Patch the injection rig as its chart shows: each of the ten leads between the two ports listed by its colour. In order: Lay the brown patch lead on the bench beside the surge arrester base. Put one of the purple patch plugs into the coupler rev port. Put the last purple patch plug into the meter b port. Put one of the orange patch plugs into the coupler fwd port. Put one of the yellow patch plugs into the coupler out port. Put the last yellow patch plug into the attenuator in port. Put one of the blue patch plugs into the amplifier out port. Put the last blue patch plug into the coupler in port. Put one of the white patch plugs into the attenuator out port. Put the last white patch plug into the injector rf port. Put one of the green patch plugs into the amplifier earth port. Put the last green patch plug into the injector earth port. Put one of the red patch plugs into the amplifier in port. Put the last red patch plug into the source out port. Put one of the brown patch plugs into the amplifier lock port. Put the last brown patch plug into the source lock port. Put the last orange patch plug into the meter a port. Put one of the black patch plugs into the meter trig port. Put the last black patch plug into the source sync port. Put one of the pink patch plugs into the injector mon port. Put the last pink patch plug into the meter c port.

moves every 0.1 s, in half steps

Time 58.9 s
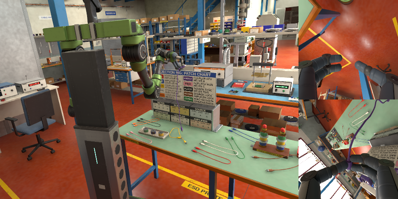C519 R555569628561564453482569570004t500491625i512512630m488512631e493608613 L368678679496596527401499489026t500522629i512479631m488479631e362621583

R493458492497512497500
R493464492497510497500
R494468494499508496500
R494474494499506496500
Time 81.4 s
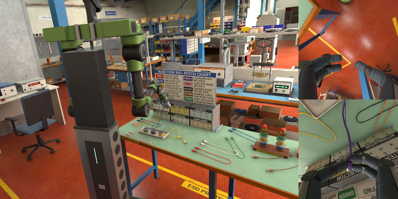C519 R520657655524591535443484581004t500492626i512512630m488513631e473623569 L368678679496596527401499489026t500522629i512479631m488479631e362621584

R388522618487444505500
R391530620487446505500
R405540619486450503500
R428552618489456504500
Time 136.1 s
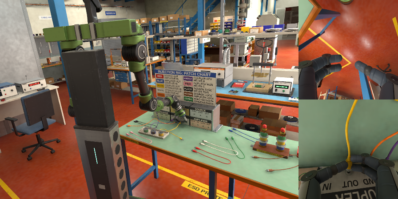C519 R549698658502597523415489552004t500491626i512512630m488512631e486620586 L368678679496596527401499489026t500522629i512479631m488479631e362621584

R510498509
R510498509
R510498509
R507496508t500514491i500487492m500483490
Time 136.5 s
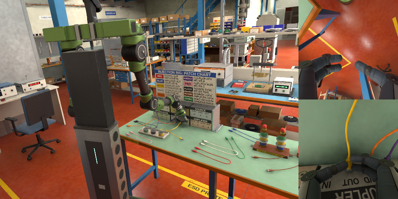C519 R550698659501597523415489551004t500491626i512512630m488512631e487619588 L368678679496596527401499489026t500522629i512479631m488479631e362621584

Rt500516488i500485490m500482488
Rt500518486i500483489m500480487
hold
hold
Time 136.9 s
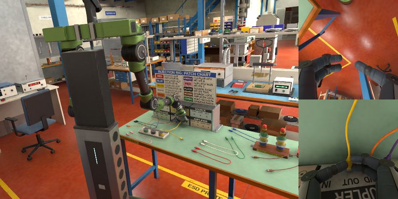C519 R551698660501597523415489551004t500491626i512512630m488512631e487619588 L368678679496596527401499489026t500522629i512479631m488479631e362621584

R508496512
R514494516
R518494521
R519494523
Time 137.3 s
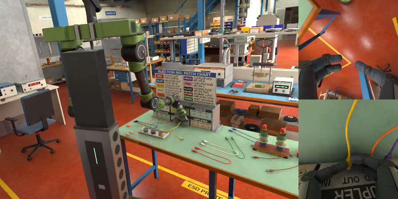C519 R551698661501597522415489551004t500492626i512512630m488513631e488619589 L368678679496596527401500489026t500522629i512479631m488479631e362621584

R515494520
hold
R510494511
R504494505
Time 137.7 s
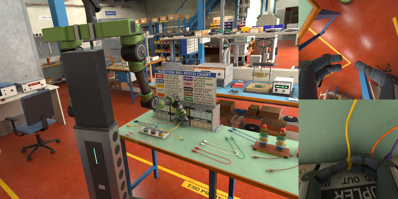C519 R551698661501597522415489551004t500492626i512512630m488512631e489619590 L368678679497596527401500489026t500522629i512479631m488479631e362621584

R499496498
R496496493
hold
R496496493
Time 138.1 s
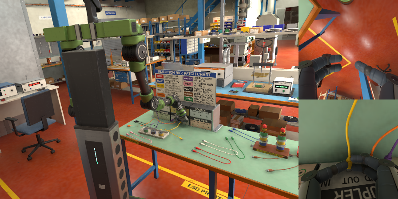C519 R551698661502597523415489551004t500491626i512512630m488512631e487619588 L368678680496596527401499489026t500522629i512479631m488479631e362621584

Rt500515490i500486491m500482489
Rt500513491i500487492m500484490
R496498495t500515490i500486491m500482489
R496498495t500517487i500484489m500481487
Rt500515489i500486491m500483489
R497498497t500504496i500495495m500493494
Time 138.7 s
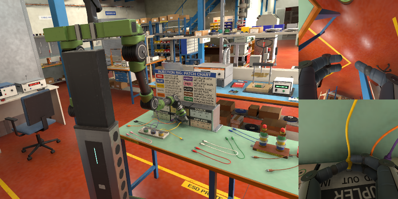C519 R551698661502597523415489551004t500491626i512512630m488512631e487619588 L368678679496596527401499489026t500522629i512479631m488479631e362621583

Rt500491502i500505499m500505498
Rt500487503i500509500m500509499
R499498496t500486504i500510501m500510500
R499496498t500491503i500507501m500507501
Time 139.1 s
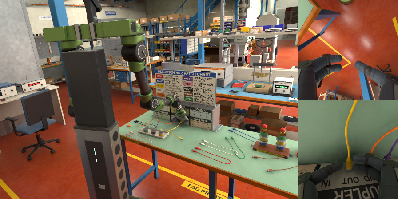C519 R551698660502597523415489552024t500479629i512520630m488520630e487619588 L368678679496596527401499489026t500522629i512479631m488479631e362621583

R499492498t500497501i500503500m500503500 L503500497500502500500
R499486496 L511500494500508500500
R492474490i500499500 L525502487499518498500
R484458478 L540502480497528499500
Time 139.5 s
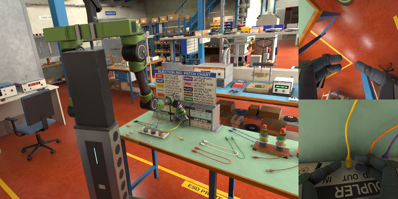C519 R551696660502597523415489551027t500477630i512521630m488522630e487620587 L370679678498596527400500494026t500522629i512479631m488479631e362621583

R467444460500502500500 L559502474497542499500
R448440440499506498500 L575502466497554499500
R427440421498512494500 L591506458497566497500
R408446409499518490500 L605506454496574495500
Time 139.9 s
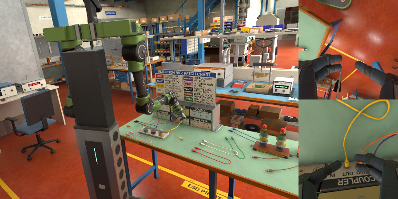C519 R542686650504597522417491555027t500477629i512521630m488522630e480622577 L383679673506597524403500524026t500522629i512479631m488479631e356619580

R399454401500522487500 L613506449496580495500
R397462404500522487500 L617506447496582495500
R409470413500522487500 L621506446496584495500
R422476425499518490500 L623506445496584495500
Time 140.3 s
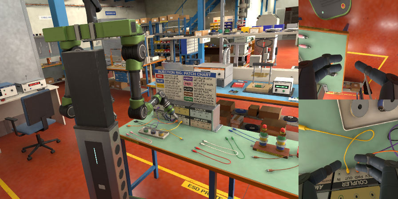C519 R526680635514597521424497565027t500477629i512521630m488522630e469622559 L402680664518597517424503565026t500522629i512479631m488479631e349618580

R440482442499516492500 L625506445496584495500
R458488457 L624506443498584494500
R475494475499506498500 L626506442498584494500
R487496486 L625506440499586496500
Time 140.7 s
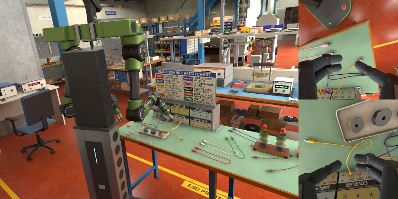C519 R520678629518596520428500569027t500477629i512521630m488522630e466621549 L423682655525597505462505592026t500522629i512479631m488479631e346619586

R496498495500502500500 L627506440501586496500
L627506440501584496500
L629506437501584496500
L630504436502584495500
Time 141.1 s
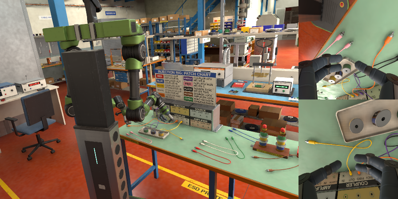C519 R520678628519596520428500569027t500477629i512521630m488522630e466621549 L444683645525597493508505600026t500522629i512479631m488479631e350621593

L628504435502582495500
L622504437504578494500
L610504444504570494500
L593504451504558494500
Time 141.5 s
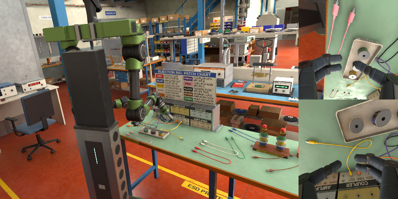C519 R520678628518596520428499569027t500477629i512521630m488522630e466621549 L463684635522596485549502587026t500522629i512479631m488479631e359622599

L571502461503546497500
L550500472503532497500
L530500481501522497500
L516498490
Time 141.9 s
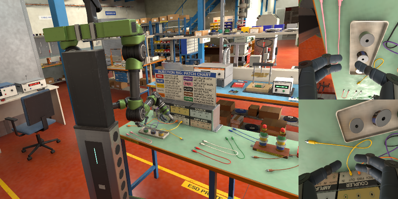C519 R520678628518596520428499569027t500477629i512521630m488522630e466621549 L471684630521596483564500576026t500522629i512479631m488479631e366623602

hold
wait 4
L497500499
L496500499
hold
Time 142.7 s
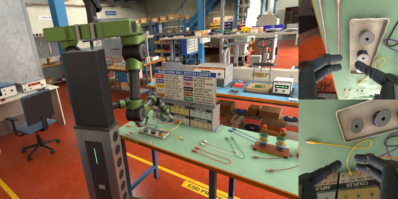C519 R520678628518596520428499569027t500477629i512521630m488522630e466621549 L472684630521596482565500576026t500522629i512479631m488479631e366623602

hold
hold
hold
B502493494
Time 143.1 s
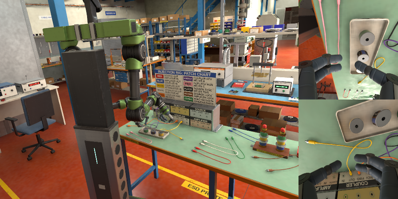C519 R520678628518596520428499569027t500477629i512521630m488522630e466621549 L471684630521596482565500576026t500522629i512479631m488479631e366623602

B506482483
B510468471
B513457461
L514502499 B515447453
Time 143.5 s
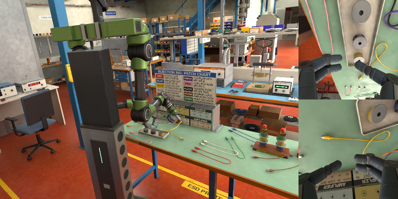C519 R538678618521596518435500576027t500477629i512521630m488522630e476621545 L491684624520596480572500570026t500522629i512479631m488479631e381623605

B516441447
B517438444
B516439445
B515443448
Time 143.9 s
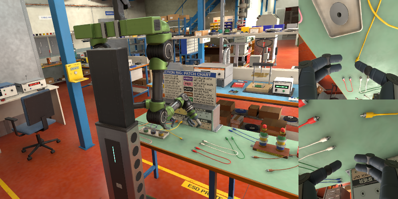C519 R573678595522596515447499585027t500477629i512521630m488522630e498621533 L527684609516596477582500558026t500522629i512479631m488479631e413623607

B513451455
B512461463
B508472474
B505485486
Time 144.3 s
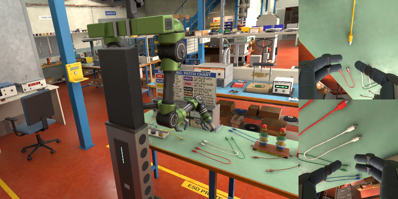C519 R591678578524596513456499590027t500477629i512521630m488522630e512621523 L546684597513596476587500549026t500522629i512479631m488479631e435623606

hold
hold
hold
hold
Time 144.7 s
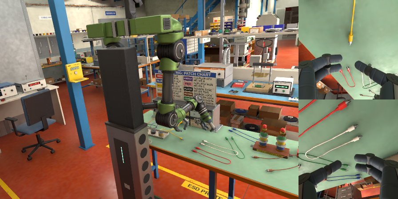C519 R589678579524596512456500590027t500477629i512521630m488522630e512621522 L544684597514596476587500549026t500522629i512479631m488479631e436623606

hold
hold
hold
hold
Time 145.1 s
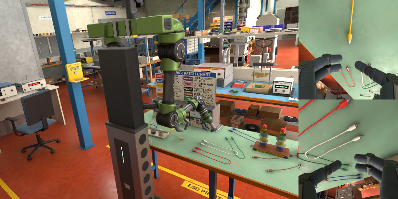C519 R591678579524596513456499590027t500477629i512521630m488522630e513621522 L546684597513596476587500549026t500522629i512479631m488479631e437623606

hold
hold
L495506504
L495514507
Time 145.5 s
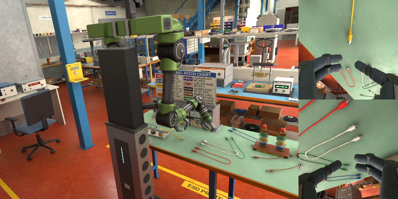C519 R590678579524596512456499590027t500477629i512521630m488522630e513621522 L545684597514596476587500549026t500522629i512479631m488479631e437623606

L490530513
L486540521500498500500
L481550528
L480552529
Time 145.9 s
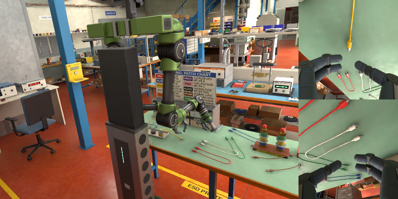C519 R590678579524596512456499590027t500477629i512521630m488522630e513621522 L544691601514596476587500550026t500522629i512479631m488479631e436623606

L483544524500498500500
L487532516
hold
L495508504
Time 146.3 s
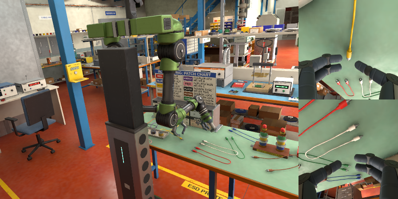C519 R590678579524596512456499590027t500477629i512521630m488522630e513621522 L542696603514596476586500550026t500522629i512479631m488479631e435623605

hold
hold
hold
L500510497
L502522499
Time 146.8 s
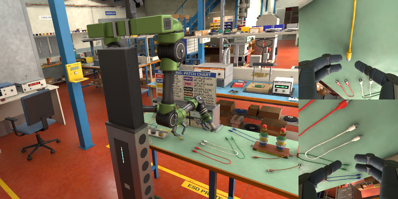C519 R590678579524596512456499590027t500477629i512521630m488522630e513621522 L542697604514596476586500550026t500522629i512479631m488479631e435623605

L503536498502500499500
L502542499
L500538497
L499530498
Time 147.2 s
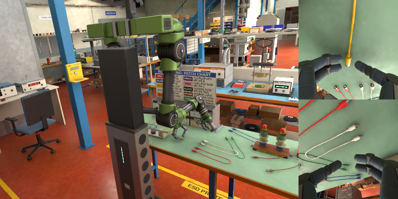C519 R590678579524596512456499590027t500477629i512521630m488522630e513621522 L542703603514596477586500550026t500522629i512479631m488479631e437623606

hold
hold
hold
hold
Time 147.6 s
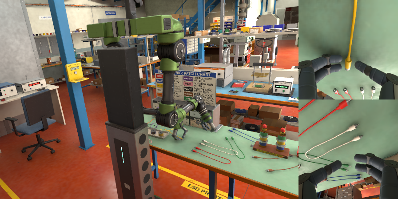C519 R590678579524596513456499590027t500477629i512521630m488522630e513621522 L542705603514596477586500550026t500522629i512479630m488479631e438623606

Lt500496500i500504500m500505499
Lt500495500
Li500505500m500505499
Lt500495500i500504501m500505500
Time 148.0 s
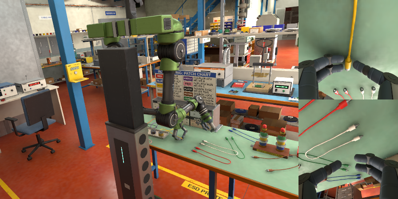C519 R590678579524596512456499590027t500477629i512521630m488522630e513621522 L542705603514596477586500550017t500518629i512483630m488484630e438623606

Lt500495500i500504501m500505500
Lt500495500i500504501
Lt500495500i500504500m500505500
Lt500495500i500504500m500505500
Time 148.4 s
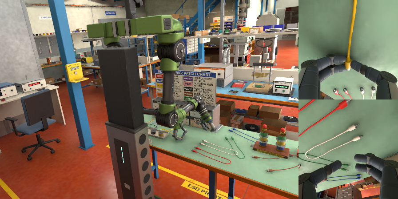C519 R590678579524596512456499590027t500477629i512521630m488522630e513621522 L542705603514596477586500550008t500513630i512487630m488488631e438623606

Lt500501500i500504500m500499500
Lt500492494i500505497m500506496
Lt500484487i500512493m500513491
Lt500478481i500516489m500518488
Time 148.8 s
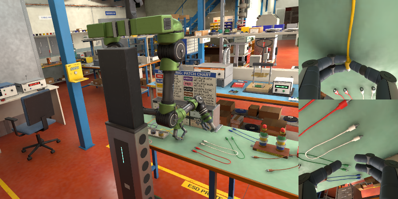C519 R590678579524596512456499590027t500477629i512521630m488522630e513621522 L542705603514596477586500550005t500511627i512488630m488488630e438623606

Lt500480485
Lt500482487i500517489
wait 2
L499490498
L499478498
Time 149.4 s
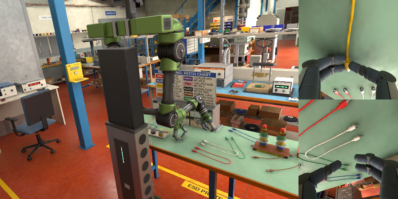C519 R590678579524596512456499590027t500477629i512521630m488522630e513621522 L542705603514596477586500550004t500509625i512488630m488488631e438623606

L497456500499498498500
L494436505497496500500
L487410516493488501500
L478392527488480502500
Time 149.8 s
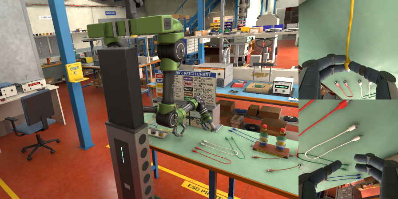C519 R590678579524596512456499590027t500477629i512521630m488522630e513621522 L542696604515596476585500552004t500509625i512488630m488488631e434623605

L468376543484470503500
L458370557480462503500
L450370568477454506500
L442378577474448506500
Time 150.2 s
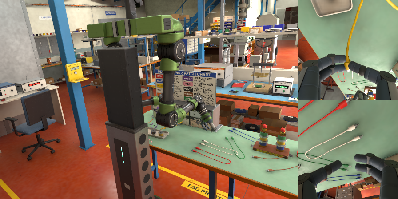C519 R590678579524596513456499590027t500477629i512521630m488522630e513621522 L536676612519593469573508568004t500509625i512488630m488488631e428622604

L431396586472440507500
L421420597471434508500
L410454602470428511500
L406484606470424511500
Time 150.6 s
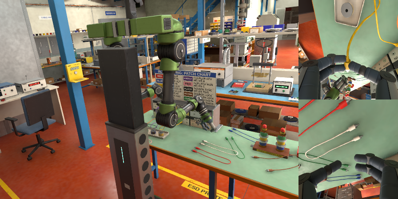C519 R590678579524596513456499590027t500477629i512521630m488522630e513621522 L525661627528588462545523586004t500509625i512488630m488488631e423621599

L400514606474422513500
L397534605479422512500
L396548604482422512500
L396558604486422511500
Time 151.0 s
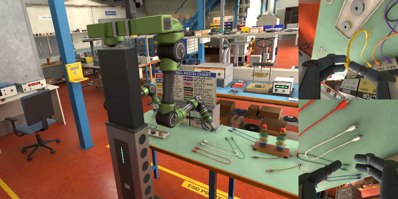C519 R590678579524596512456499590027t500477629i512521630m488522630e513621522 L509664644539585464504537593004t500509625i512488630m488488631e422620591

L397562605488424510500
L400566608490428510500
L412564617493432508500
L426564626495436507500
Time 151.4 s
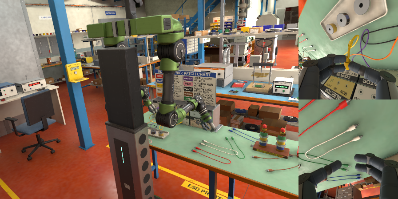C519 R590678579524596513456499590027t500477629i512521630m488522630e513621522 L493674662547585476466543583004t500509625i512488630m488488631e427620588

L450568632498442504500
L471572633498450504500
L498576625498460501500
L515578611498470501500
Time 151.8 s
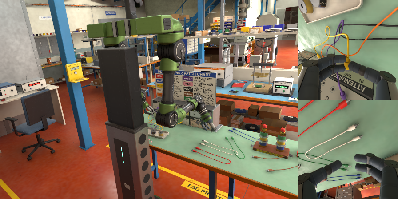C519 R590678579524596512456499590027t500477629i512521630m488522630e513621522 L488685683551585488442544569004t500509625i512488630m488488631e436623599

L527572588
L530562566500490503500
L527546543501496502500
L520532525
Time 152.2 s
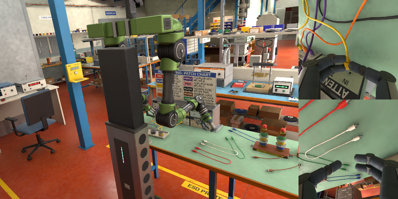C519 R590678579524596512456500590027t500477629i512521630m488522630e513621522 L492696696552585492437544563004t500509625i512488630m488488631e441623612

L511518514
hold
hold
hold
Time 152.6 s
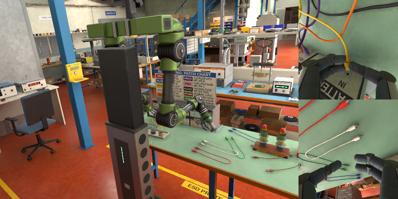C519 R590678579524596512456499590027t500477629i512521630m488522630e512621522 L494699698552585492437544563004t500509625i512488630m488488631e443622615

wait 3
L500498497
hold
hold
L503500500498502501500
L505500503
L508500507498502504500
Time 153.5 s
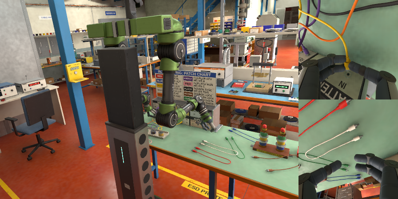C519 R590678579524596512456499590027t500477629i512521630m488522630e512621522 L495699699551586491437544564004t500509625i512488630m488488631e443622615

L509498511
L510496512
L510498512498500501500
L509498511
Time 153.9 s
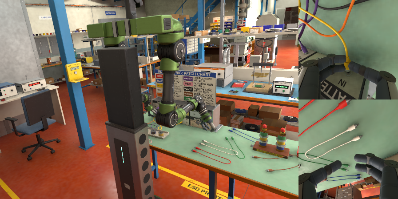C519 R590678579524596512456499590027t500477629i512521630m488522630e512621522 L496699701550586491436544564004t500509625i512488630m488488631e444622618

L509498511
L509496511
L510496512
hold
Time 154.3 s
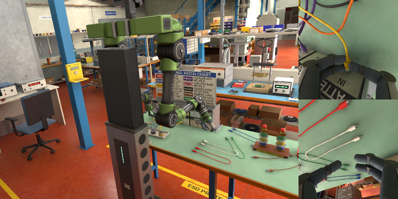C519 R590678579524596513456499590027t500477629i512521630m488522630e513621522 L497699701549586490436544563004t500509625i512488630m488488631e445622620

hold
hold
hold
L513496513
L518494519
